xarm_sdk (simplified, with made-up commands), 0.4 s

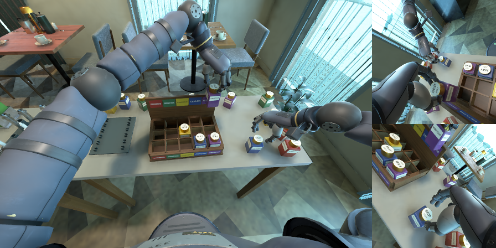R 405 -322 116, 0 0 -100, 93 38 0, 42, tips 15 18 125, 24 75 126, 7 76 125, -10 40 66, -22 39 59. L 542 -147 245, 11 -9 -99, 62 79 0, 29, tips 15 -23 124, 23 -68 125, 6 -68 125, -10 -42 56, -22 -42 50. Base. Head -5 51. Camera 126 -8 552, 63 -5 -78, -9 -100 0
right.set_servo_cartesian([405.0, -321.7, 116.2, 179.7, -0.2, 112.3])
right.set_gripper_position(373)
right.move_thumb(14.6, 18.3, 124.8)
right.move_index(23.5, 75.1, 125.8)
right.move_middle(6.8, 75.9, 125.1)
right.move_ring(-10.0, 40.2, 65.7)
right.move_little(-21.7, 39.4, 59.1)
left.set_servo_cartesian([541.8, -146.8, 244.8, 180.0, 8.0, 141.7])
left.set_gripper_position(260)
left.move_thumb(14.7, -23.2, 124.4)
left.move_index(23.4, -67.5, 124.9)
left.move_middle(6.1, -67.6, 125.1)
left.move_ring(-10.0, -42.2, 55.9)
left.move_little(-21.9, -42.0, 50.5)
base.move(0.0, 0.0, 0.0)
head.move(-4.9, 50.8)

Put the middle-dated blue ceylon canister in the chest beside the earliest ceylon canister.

right.set_servo_cartesian([404.9, -321.2, 116.4, 179.7, -0.1, 112.3])
right.set_gripper_position(371)
right.move_thumb(14.7, 18.1, 124.8)
right.move_index(24.0, 74.6, 125.8)
right.move_middle(6.8, 75.7, 125.6)
right.move_ring(-10.0, 40.2, 65.8)
right.move_little(-21.5, 39.4, 59.1)
left.set_servo_cartesian([541.4, -146.2, 161.2, 180.3, 8.0, 141.1])
left.set_gripper_position(127)
left.move_thumb(14.6, -34.8, 122.1)
left.move_index(22.8, -63.1, 123.9)
left.move_middle(5.9, -61.0, 123.5)
left.move_ring(-10.5, -41.7, 56.5)
left.move_little(-21.4, -41.5, 50.7)
head.move(-4.8, 50.7)
